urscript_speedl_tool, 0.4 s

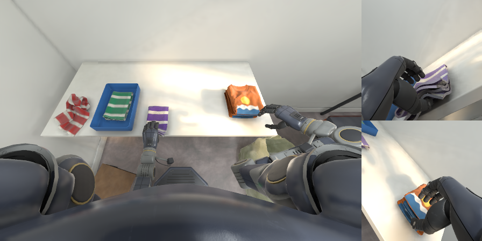R 387 489 263, -19 93 32, -46 -37 81, 44, tips 15 17 125, 21 76 125, 4 76 126, -13 77 122, -28 79 109. L -134 623 276, 0 68 73, 0 73 -68, 46, tips 15 -16 124, 21 -77 125, 4 -77 126, -13 -78 122, -28 -79 109. Base. Head 0 62. Camera 666, 0 88 47, 100 0 0

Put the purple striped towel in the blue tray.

speedl(in_tool([0.000, 0.000, 0.000, 0.00, 0.00, 0.00]), a=5) # right
rq_move(137) # right
set_thumb([0.000, 0.000, 0.000]) # right
set_index([0.000, 0.000, 0.000]) # right
set_middle([0.000, 0.000, 0.000]) # right
set_ring([0.000, 0.000, 0.000]) # right
set_little([0.000, 0.000, 0.000]) # right
speedl(in_tool([-0.001, -0.002, 0.000, -0.02, 0.00, 0.00]), a=5) # left
rq_move(157) # left
set_thumb([0.000, -0.011, -0.001]) # left
set_index([0.000, 0.010, 0.001]) # left
set_middle([0.000, 0.013, 0.000]) # left
set_ring([0.000, 0.014, 0.000]) # left
set_little([0.000, 0.010, 0.000]) # left
set_base([0.000, 0.000, 0.000])
set_head([0.00, 0.00])
